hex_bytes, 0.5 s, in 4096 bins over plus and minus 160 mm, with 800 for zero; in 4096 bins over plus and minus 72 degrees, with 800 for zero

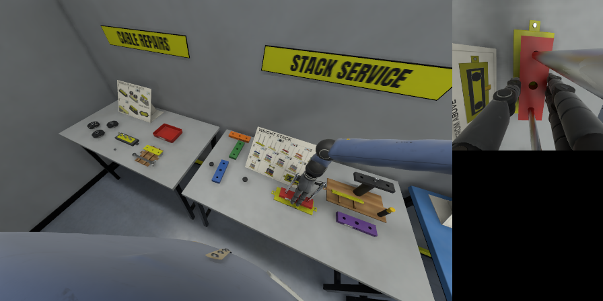R 407 826 382, -2 100 -7, -42 -7 -90, 50, tips 0 -25 190, 15 47 191, -15 47 191. Base. Camera 892, 0 75 66, 100 1 0

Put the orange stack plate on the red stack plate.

8008117F68008008000008003537C7800A7E767800AA2763800800800
